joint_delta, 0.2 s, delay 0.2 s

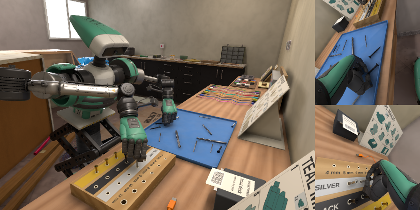R joints 138 62 -121 116 59 -85 87, 564 -317 67, 2 -14 -99, 82 -57 10, 0, tips 18 36 106, 19 52 108, 7 44 65, -10 42 58, -22 41 53. L joints 73 62 -58 129 76 -69 14, 441 108 0, -11 2 -99, -64 76 8, 0, tips 17 -36 107, 19 -58 107, 6 -43 74, -10 -40 66, -22 -39 59. Torso joints 135. Base. Camera 862 -736 426, -46 83 -32, 87 49 4

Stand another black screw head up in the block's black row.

R490499497501491506508500t501504499i501496498m500500499r500500499l501500501 L498500497499499498499500t500497500i500502501m500500500r500500500l500500500 B500500500
